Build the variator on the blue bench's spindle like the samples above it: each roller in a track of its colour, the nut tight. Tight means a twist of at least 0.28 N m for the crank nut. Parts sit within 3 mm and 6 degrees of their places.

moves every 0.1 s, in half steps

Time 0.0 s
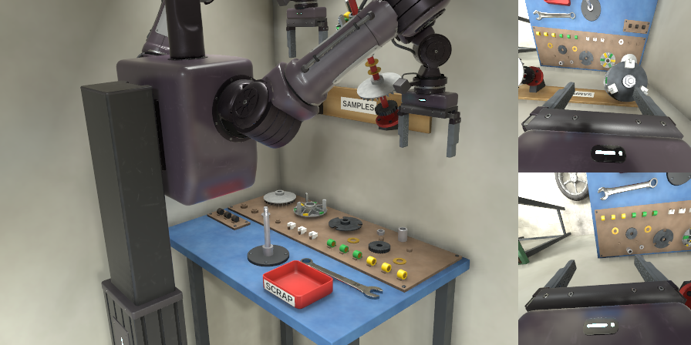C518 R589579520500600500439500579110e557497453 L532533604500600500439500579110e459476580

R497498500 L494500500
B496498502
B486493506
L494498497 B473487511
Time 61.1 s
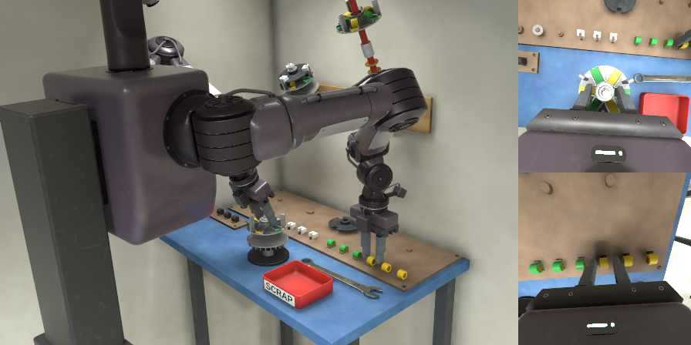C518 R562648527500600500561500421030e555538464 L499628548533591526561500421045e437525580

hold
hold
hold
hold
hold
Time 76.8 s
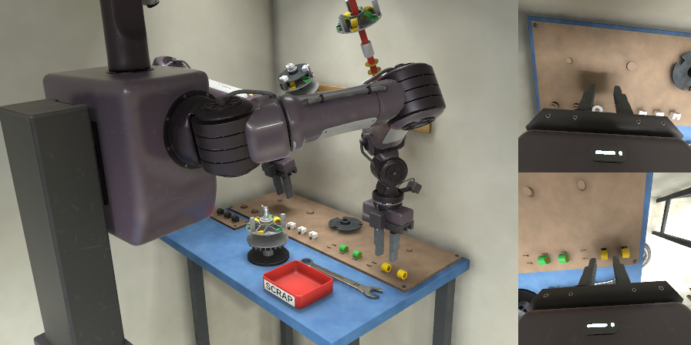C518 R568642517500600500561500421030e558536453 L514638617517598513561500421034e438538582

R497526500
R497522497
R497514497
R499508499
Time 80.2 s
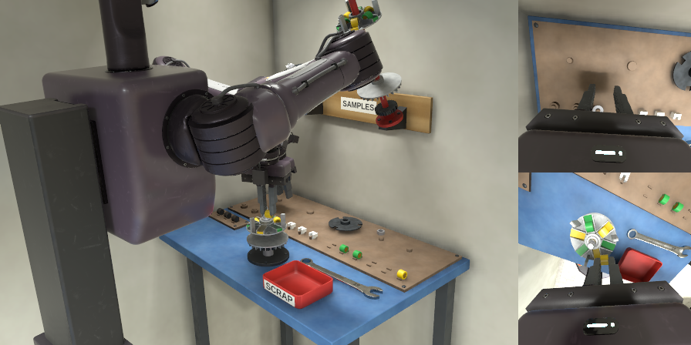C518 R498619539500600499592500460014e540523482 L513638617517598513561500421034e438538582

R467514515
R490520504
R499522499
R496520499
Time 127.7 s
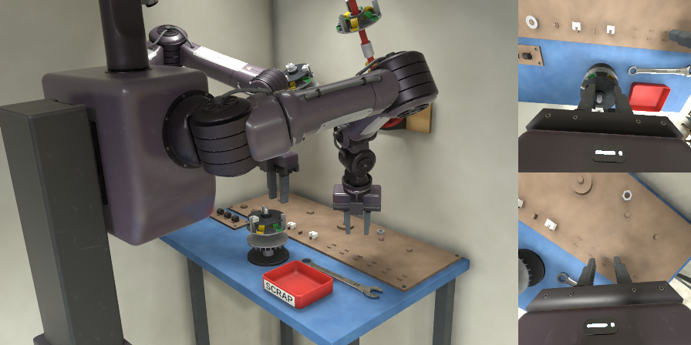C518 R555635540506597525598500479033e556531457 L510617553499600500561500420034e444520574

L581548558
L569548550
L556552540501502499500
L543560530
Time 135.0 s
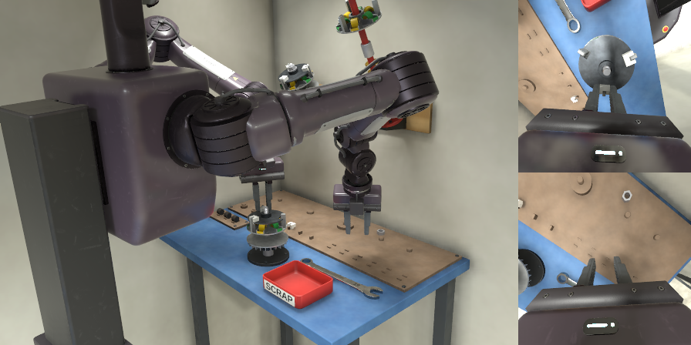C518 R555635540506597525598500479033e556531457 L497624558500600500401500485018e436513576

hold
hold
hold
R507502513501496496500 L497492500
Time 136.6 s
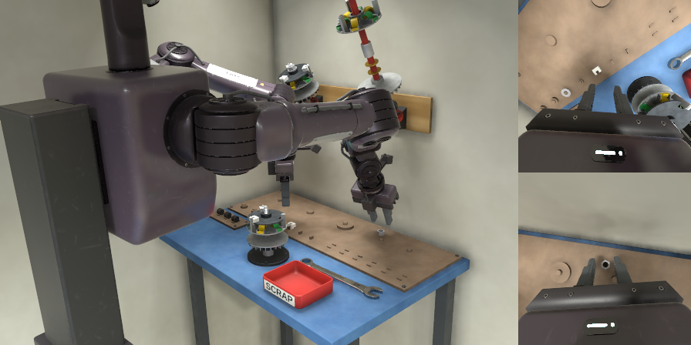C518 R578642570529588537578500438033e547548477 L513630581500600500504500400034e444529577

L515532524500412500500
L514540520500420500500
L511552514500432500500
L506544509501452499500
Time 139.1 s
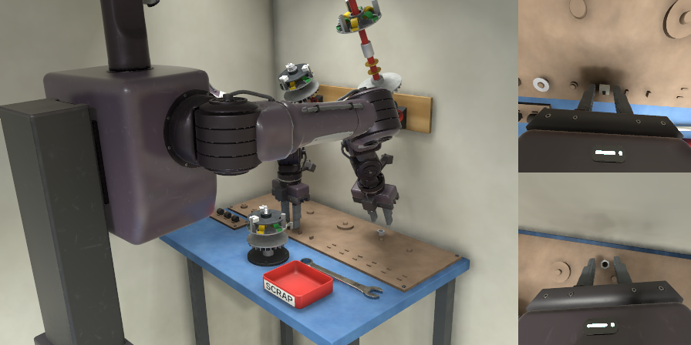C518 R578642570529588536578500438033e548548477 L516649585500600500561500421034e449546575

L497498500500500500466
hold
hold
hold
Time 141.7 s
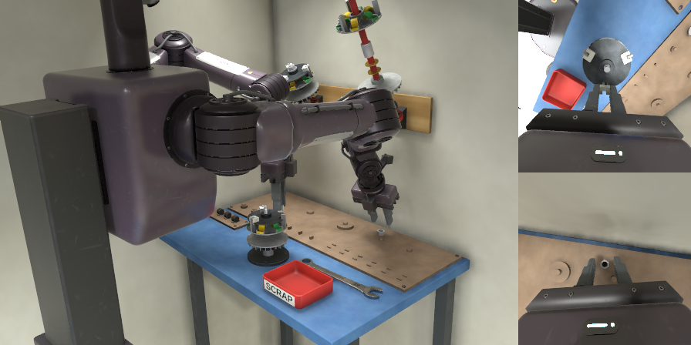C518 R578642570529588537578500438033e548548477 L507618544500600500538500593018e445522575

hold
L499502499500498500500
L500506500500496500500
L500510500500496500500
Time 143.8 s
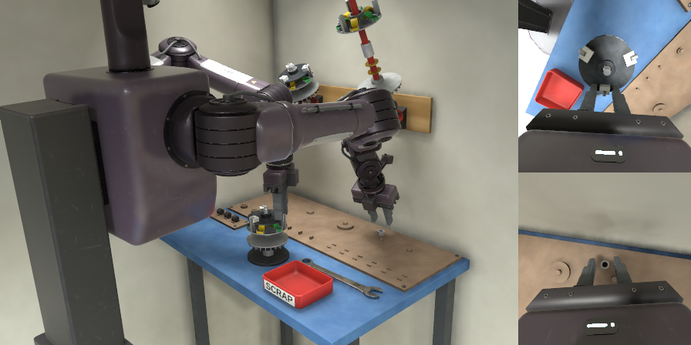C518 R578642570529588536578500438033e547548477 L508624544500600500535500594028e447526575

L497470506
L494448528
L489442555500506500514e467460507
L483472589500526500500e463464508
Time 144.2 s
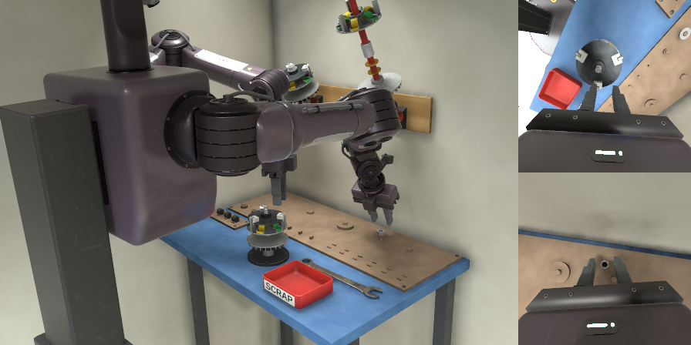C518 R578642570529588537578500438033e547548477 L507614550500600500537500593028e442520576

L479508610500550500500
L480532614500574500500
L483540609500594500500
L485542596501602499500e500500500
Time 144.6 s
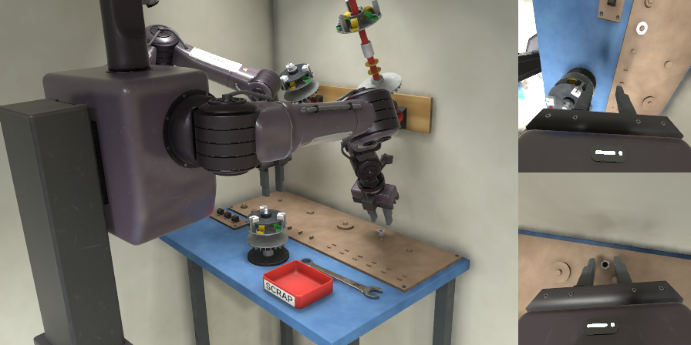C518 R578642570529588536578500438033e547548477 L503620575499600499579501562042e435518579

L483540589501602499500e510500496
L483538586501600499500e517506495
L485540585501598499500e517522500
L488540582501594499500e513544510
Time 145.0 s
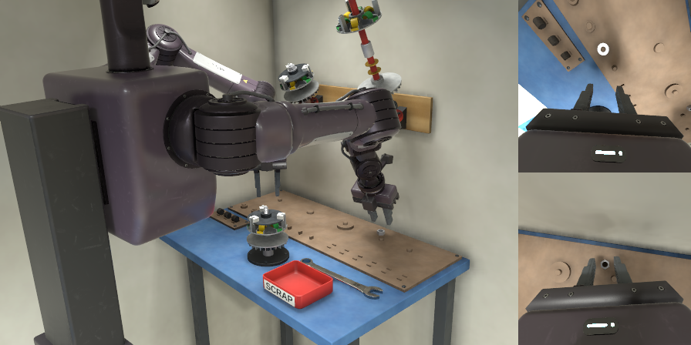C518 R578642570529588537578500438033e548548477 L500629594500600499600500491042e436519578

L488544573501586499500e511560514
L489554558501570499500e515566510
L491556539503550500500e518564504
L496534518503526500500
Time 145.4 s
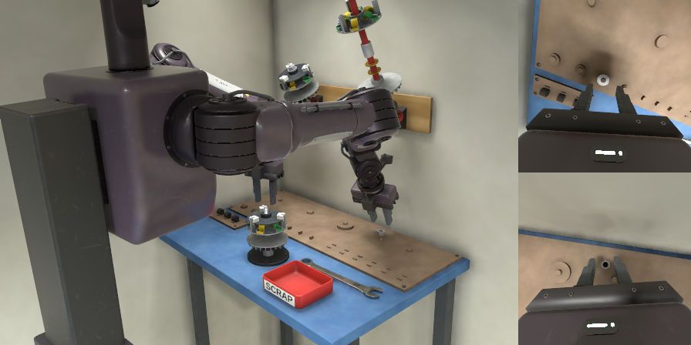C518 R578642570529588536578500438033e548548477 L498640608500600500582500442042e438531581

hold
hold
hold
L496512496e506520500
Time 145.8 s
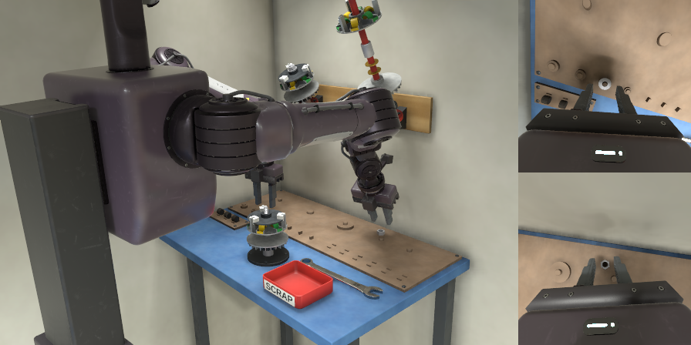C518 R578642570529588537578500438033e548548477 L498642608500600501580501439042e438533581

L497526494e508534500
L497530494e508538500
L497524497e509536497
L497516497e507528499
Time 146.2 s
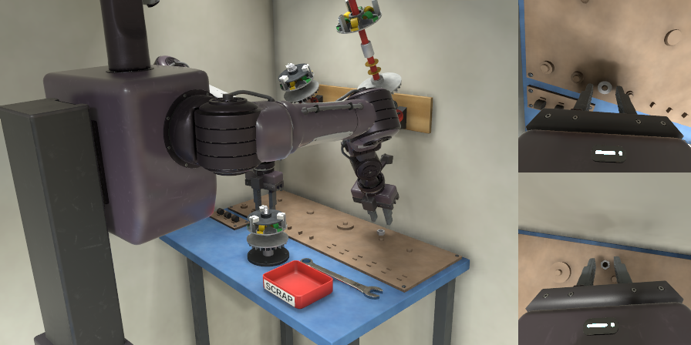C518 R578642570529588536578500438033e547548477 L498648608500600500580501440042e438539582

L499508499
hold
hold
L499498496500500500460
L499500496500500500460
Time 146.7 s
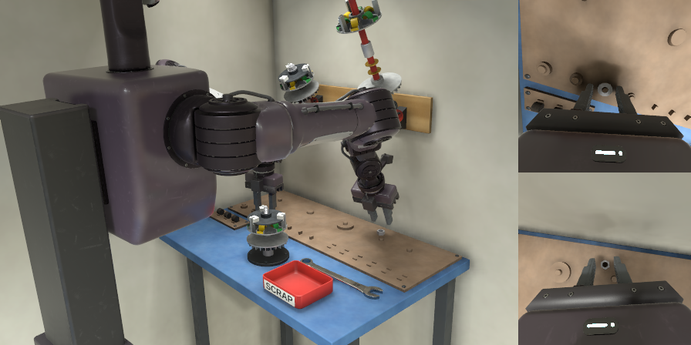C518 R578642570529588536578500438033e548548477 L498649608500600501580501440042e438540582

L499500496500500500460e507514499
Le506516500
L496498499500500500463
hold
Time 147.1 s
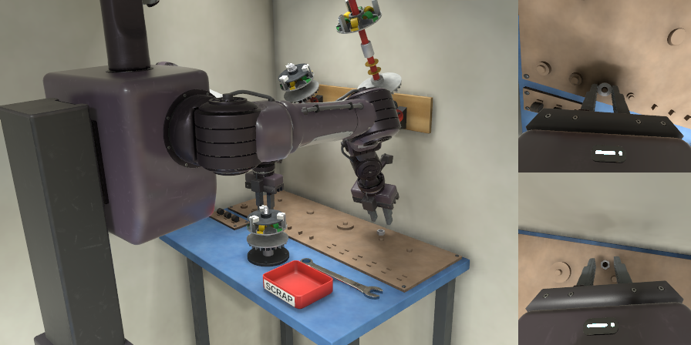C518 R578642570529588536578500438033e548548477 L498649608500600500580500440026e437542582

hold
hold
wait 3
L500486497
L499470493500502500500e497498503
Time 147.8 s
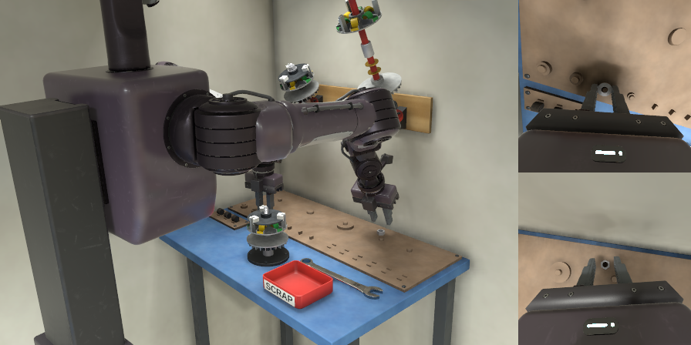C518 R578642570529588536578500438033e548548477 L498648608500600500580500440026e437541582

L502446470500518500500e490478504
L506428444500536500500e490460501
L512420418500552500500e496448496
L513426401499562501500
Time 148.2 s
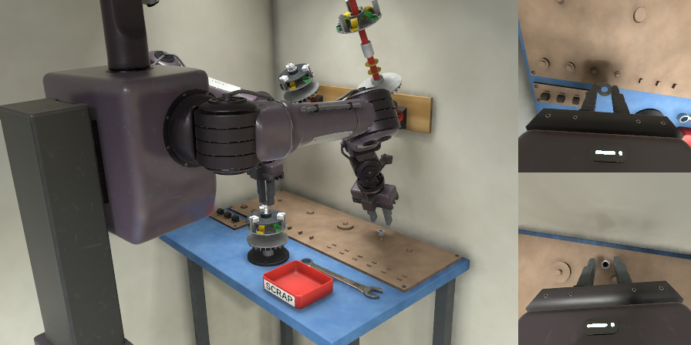C518 R577642570529589536578500438033e548548477 L500635597500600501562500422026e433533584

L514428394499566501500
L513432393500566500500
L510436393500552500500
L504442390499528501500e517460480
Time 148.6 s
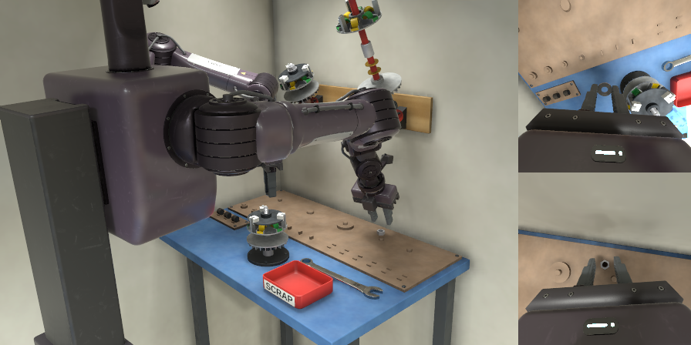C518 R578642570529588536578500438033e547548477 L503620575501600501521501402026e433522581

L491462388499484501500e517472483
L482482392500446500500e514496492
L479502409500434500500e516516499
L480516433499438501500e514522503
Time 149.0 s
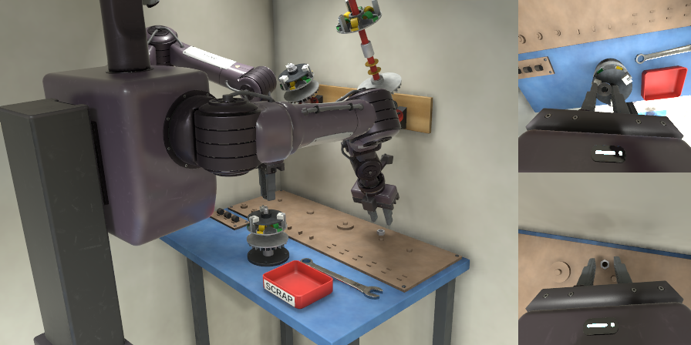C518 R578642570529588537578500438033e547548477 L500615552500600501547501412026e436519579

L488514464497462500500
hold
L497498497500498500500
L499498499
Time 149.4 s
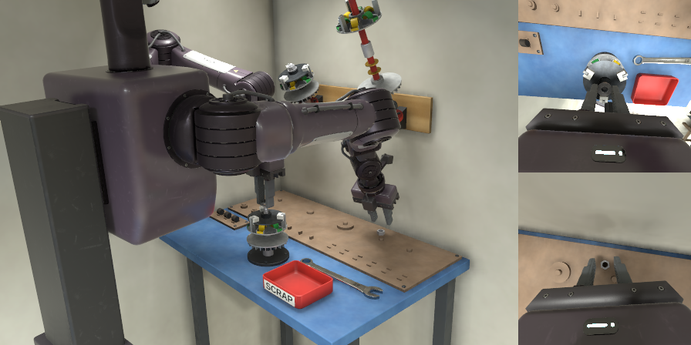C518 R578642570529588536578500438033e547548477 L498617548500600500561500421026e437521579

hold
L499502499
L496504499
L496510499
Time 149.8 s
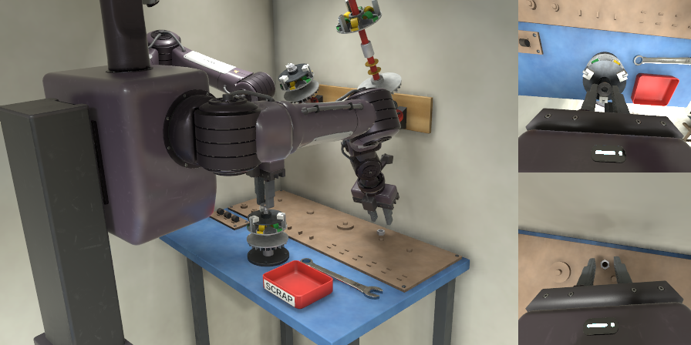C518 R578642570529588537578500438033e547548477 L498617548500600500561500421026e437521579

L499516499
L499518499
L499516499
L499512499
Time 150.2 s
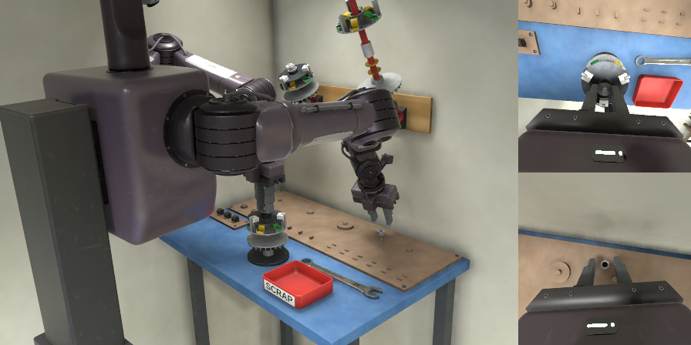C518 R578642570529588536578500438033e547548477 L498621548500600500561500421025e438523579

L499508499
hold
hold
R497512497500502500500 L499502499500500500510
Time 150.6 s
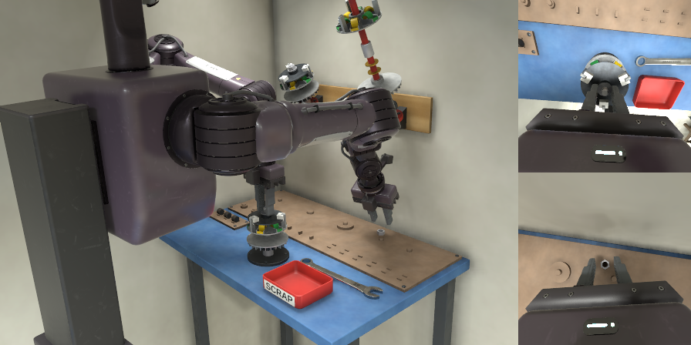C518 R578642570529588537578500438033e547548477 L498622548500600500561500421025e438524579

R494524497500506500500 L499502499500500500509
R497528497
R499524499
R497518497
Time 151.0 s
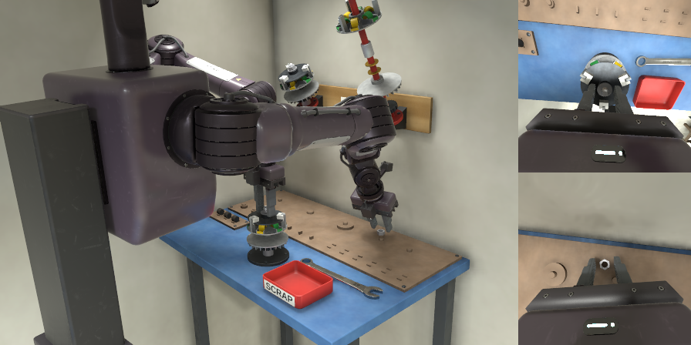C518 R578648570530589536576500435033e546552478 L498623548500600500561500421034e438524579

R497510497
hold
hold
R497498497500500500467
hold
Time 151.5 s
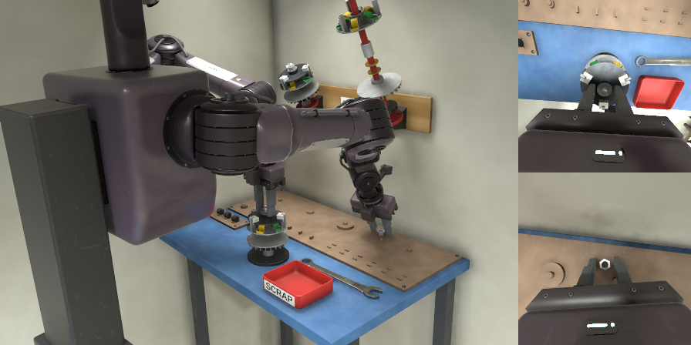C518 R577649570530588536577500436033e546553479 L498623548500600500561500421034e438524579

hold
hold
L497498497
hold
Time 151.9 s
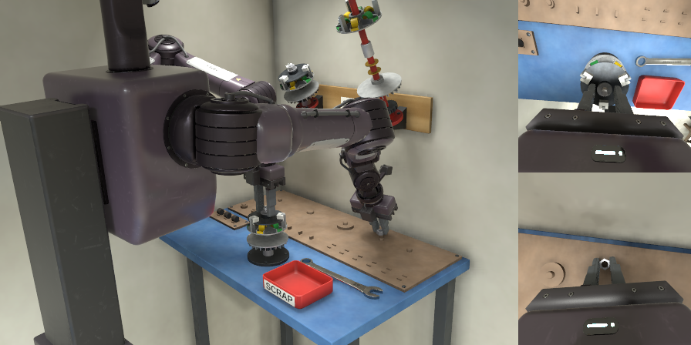C518 R577649570530589536577500436018e546553479 L498623548500600500561500421034e438524579

hold
hold
R499486499 L499488499
R494470497 L497474503
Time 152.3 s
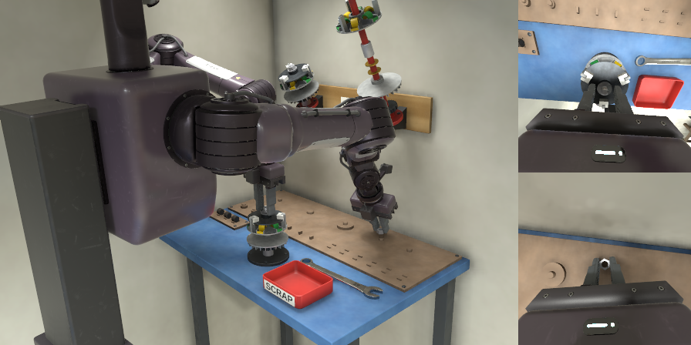C518 R577648570530588536576500436018e546552478 L498621548500600500561500421034e438524579

R475444491497494500500 L500456523500506500500
R449424485493488498500 L504450547500516500506
R422424478490484498500 L507476579500526500500
R399440473487476498500 L509510603500534500500
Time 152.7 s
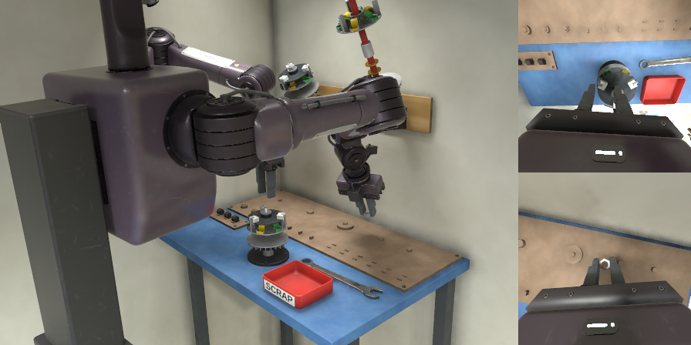C518 R565633566527590534583496444018e549542474 L500615561500600500549500413034e433520580

R387450473479458498500 L510528616500534500500
R386454469472442500500e486446514 L508534617501528499500e504510501
R389460469467422501500 L506540615
R397468469466408502500 L503542609501498499500
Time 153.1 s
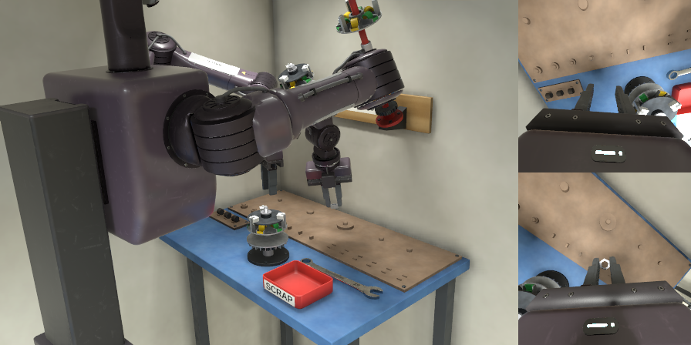C518 R541624560514596525599488491018e548531475 L502623587500600500535500406040e433522581

R407474471469400508500 L497548598500478500500
R417478472473398512500 L493552585500462500500
R424480474479396515500 L494558565501460499500
R425480475486396520500 L494556548503468500500e518562502
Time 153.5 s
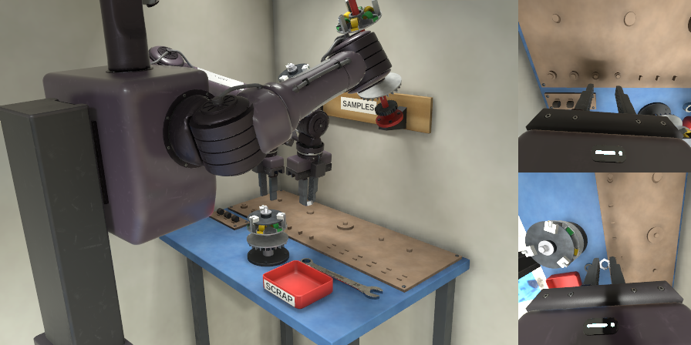C518 R523619555491599508577501564018e543523479 L501635604500600500557500418040e436532582

R424480476493396524500 L495534524503482500500
R425480475497398528500
R424478474502400531500
R427480474509402535500 L500498494
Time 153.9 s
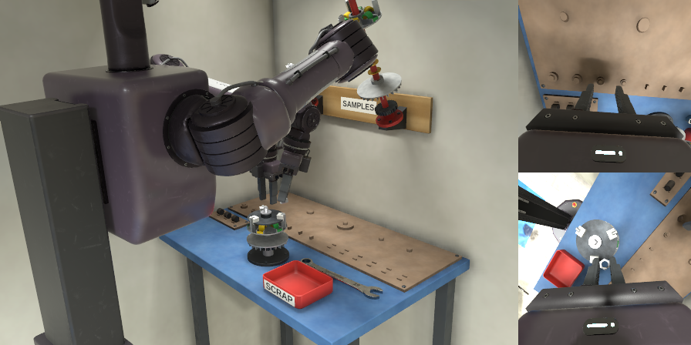C518 R507615550470595493509511599018e537519483 L500638607500600500561500421040e436537583

R434490475514410537500
R444502479514424534500
R468504487510454521500
R489500494
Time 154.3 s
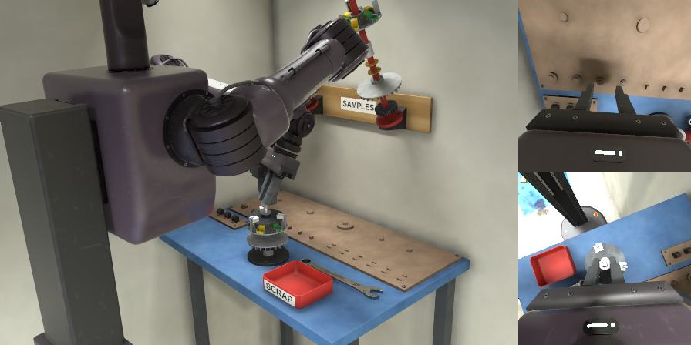C518 R497615547456588483463500593018e534518486 L501638607500600500561500421040e436537582

R499498496
L499496496
hold
hold
R500500497
